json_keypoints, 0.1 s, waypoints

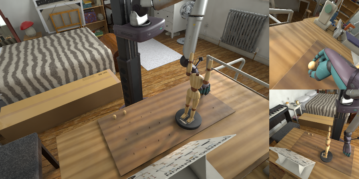R 538 12 37, 3 17 -98, 98 -17 0, 19, tips 15 22 124, 16 70 126, 7 43 74, -10 40 66, -22 39 60. Base. Camera 764 -793 721, -55 53 -64, 74 67 -8
{"arm": {"points": [534.5, -8.7, 155.1, 518.9, 15.6, 37.0, 557.3, 8.8, 37.0], "thumb": [15.3, 22.4, 124.1], "index": [15.6, 69.5, 125.6], "middle": [6.6, 43.4, 74.0], "ring": [-10.1, 40.2, 65.8], "little": [-21.6, 39.4, 59.5]}, "base": [0.0, 0.0, 0.000]}

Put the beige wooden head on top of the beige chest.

{"arm": {"points": [534.5, -7.1, 155.6, 527.0, 15.1, 37.4, 548.4, 11.1, 37.3], "thumb": [15.3, 26.9, 123.8], "index": [15.5, 63.2, 124.3], "middle": [6.6, 43.4, 74.2], "ring": [-10.2, 40.2, 65.7], "little": [-21.3, 39.4, 59.7]}, "base": [0.4, 0.0, 0.000]}
